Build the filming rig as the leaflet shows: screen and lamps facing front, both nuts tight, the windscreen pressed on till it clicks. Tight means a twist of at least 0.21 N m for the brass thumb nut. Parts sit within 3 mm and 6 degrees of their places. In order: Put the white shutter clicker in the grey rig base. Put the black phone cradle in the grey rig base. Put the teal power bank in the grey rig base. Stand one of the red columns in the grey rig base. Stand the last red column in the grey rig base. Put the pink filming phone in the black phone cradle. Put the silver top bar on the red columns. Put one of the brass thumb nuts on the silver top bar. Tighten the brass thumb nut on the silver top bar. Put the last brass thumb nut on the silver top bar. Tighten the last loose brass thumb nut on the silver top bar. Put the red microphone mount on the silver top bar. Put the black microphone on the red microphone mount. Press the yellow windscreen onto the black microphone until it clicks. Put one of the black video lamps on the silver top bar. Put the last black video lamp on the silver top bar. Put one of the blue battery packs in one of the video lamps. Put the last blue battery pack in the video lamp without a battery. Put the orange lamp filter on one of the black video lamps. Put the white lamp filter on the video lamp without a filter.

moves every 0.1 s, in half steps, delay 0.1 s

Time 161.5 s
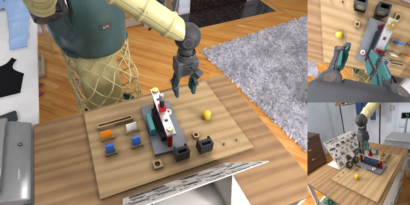C547 R525669425500600502403500475054e422542430

R580590520e593570508
R577594520e589574509
R573596518e583576512
R563594516e574576511
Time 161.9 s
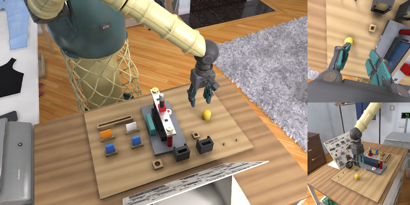C547 R542688430500600502403500475054e442557431

R552584513497500500500e560568511
R531564507e541550507
R511546503
R501524501
